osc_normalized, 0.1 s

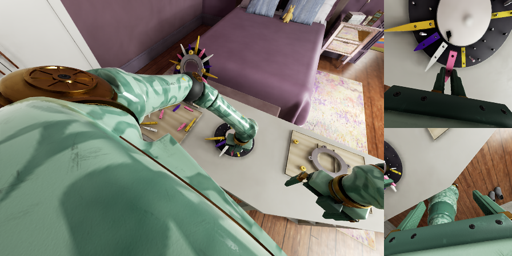R 382 -154 257, 0 0 -100, 0 -100 0, 110. L 439 124 66, -1 0 -100, 52 -85 -1, 13. Base. Head 48 57. Camera 81 52 737, 36 40 -84, 74 -67 0

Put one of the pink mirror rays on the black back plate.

[0.000, 0.000, 0.000, 0.000, 0.000, 0.000, -1.00, 0.000, -0.002, -0.004, -0.004, -0.004, -0.014, 1.00, 0.000, 0.000, 0.000, 0.000, 0.000]
